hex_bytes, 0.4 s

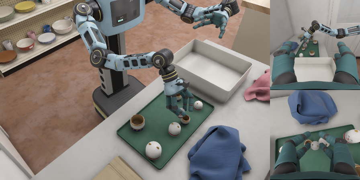R 175 679 530, 38 76 -53, -82 0 -58, 19, tips 19 -18 131, 19 17 131, -19 19 131, -19 -19 131. L 326 535 896, -68 7 -73, -73 3 68, 112, tips 19 66 131, 19 -66 131, -19 -66 131, -19 66 131. Camera 1589, -2 72 69, 100 2 0

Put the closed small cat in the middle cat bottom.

7CF73E8997677F98AED3E8008008008008008008007F07F88008107F67FF7FF7FB800800800000800800800800800800800800800800800800
